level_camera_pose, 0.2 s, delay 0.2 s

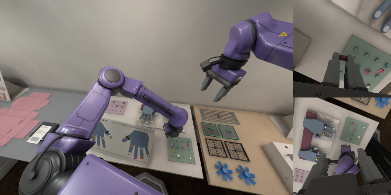R 266 283 293, 0 100 0, 37 0 -93, 60. L 139 604 247, -6 100 -1, 98 6 18, 14. Base. Camera 705, 0 73 69, 100 0 0
R566571323500600500537500407060 L535651312494600499598506518014 B500500500

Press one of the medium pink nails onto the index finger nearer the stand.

L523651327492600505582510444010
